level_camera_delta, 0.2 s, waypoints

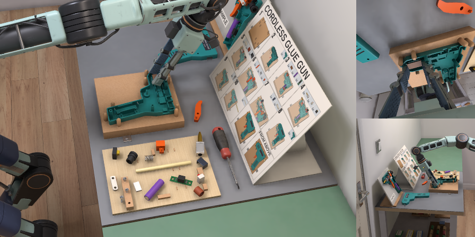R -31 994 1090, -49 87 -11, 22 0 -98, 36. Base. Camera 1880, 2 73 68, 100 -3 0

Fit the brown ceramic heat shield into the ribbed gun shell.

R500503500500500500494 B500500500
